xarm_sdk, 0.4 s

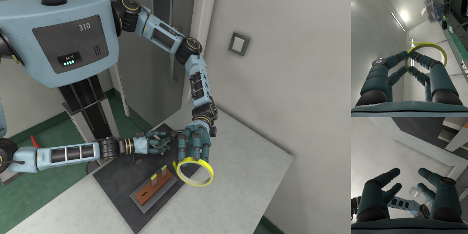R 430 103 131, 43 89 -18, -83 31 -46, 35, tips 19 -26 131, 19 26 131, -19 25 131, -19 -26 131. L 623 -3 370, 42 -87 26, 52 -1 -85, 0, tips 19 7 130, 19 -10 130, -19 -12 132, -19 5 130. Base. Camera 713 -178 730, -43 51 -75, 72 70 6
right.set_servo_cartesian([429.6, 103.2, 130.8, -111.1, 60.1, -44.2])
right.set_gripper_position(268)
right.move_thumb(18.5, -26.0, 131.1)
right.move_index(18.6, 25.5, 130.8)
right.move_middle(-18.6, 25.4, 130.6)
right.move_ring(-18.6, -25.5, 130.9)
left.set_servo_cartesian([623.4, -2.8, 370.0, -73.1, 26.8, -146.6])
left.set_gripper_position(4)
left.move_thumb(18.5, 6.6, 130.1)
left.move_index(18.6, -10.1, 129.9)
left.move_middle(-18.6, -11.8, 131.5)
left.move_ring(-18.6, 4.9, 130.0)
base.move(0.0, 0.0, 0.0)

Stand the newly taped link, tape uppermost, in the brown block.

right.set_servo_cartesian([420.0, 127.1, 102.9, -142.7, 45.2, -56.8])
right.set_gripper_position(271)
right.move_thumb(18.5, -26.8, 131.2)
right.move_index(18.6, 25.7, 130.8)
right.move_middle(-18.6, 25.6, 130.7)
right.move_ring(-18.6, -25.8, 131.0)
left.set_servo_cartesian([623.2, -2.5, 370.2, -73.0, 26.9, -146.6])
left.set_gripper_position(0)
left.move_thumb(20.3, -12.5, 120.0)
left.move_index(16.6, 22.8, 105.2)
left.move_middle(-20.6, 19.2, 112.5)
left.move_ring(-20.6, -24.0, 109.0)
